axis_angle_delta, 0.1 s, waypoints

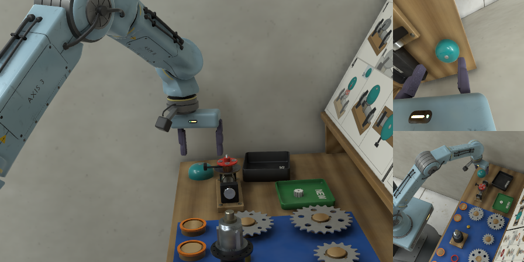R 383 506 62, 0 0 -100, -98 20 0, 68. Camera 440 -597 440, -3 96 -29, 100 0 -8

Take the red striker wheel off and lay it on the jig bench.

position: 2.7 -1.2 4.1; rotation: 0.00 0.00 -1.00 50.0
